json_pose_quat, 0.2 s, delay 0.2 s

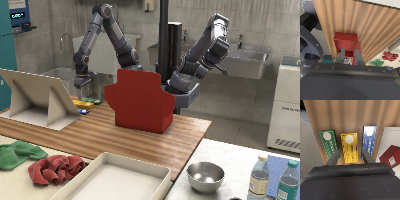R 400 -326 70, 0 0 -100, 100 6 0, 70. L 475 342 254, 2 -49 -87, 100 5 0, 30. Base. Camera 1903 727 751, -86 -36 -36, -39 92 2
{"right": {"position": [0.400, -0.326, 0.070], "rotation": [0.000, -0.687, -0.727, 0.002], "gripper": 0.070}, "left": {"position": [0.475, 0.342, 0.254], "rotation": [0.181, 0.668, 0.700, -0.174], "gripper": 0.030}, "base": [0.000, 0.000, 0.000]}

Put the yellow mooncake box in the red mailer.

{"right": {"position": [0.399, -0.326, 0.045]}, "left": {"rotation": [0.180, 0.668, 0.701, -0.174]}}
